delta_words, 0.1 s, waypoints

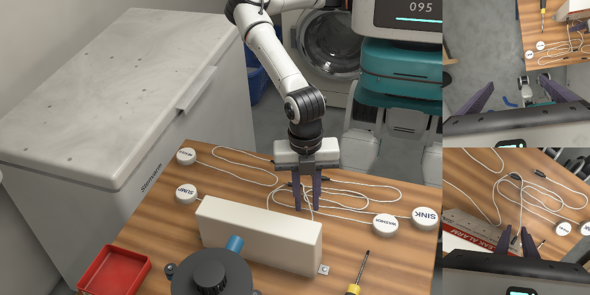R 82 800 687, -1 100 -7, 100 1 -7, 27. L 461 539 694, 0 100 0, -91 0 42, 128. Base. Camera 894, -9 66 75, 99 14 0

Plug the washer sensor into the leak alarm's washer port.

R left 2 away 12 ccw 6 close 11 L right 0 B500500500
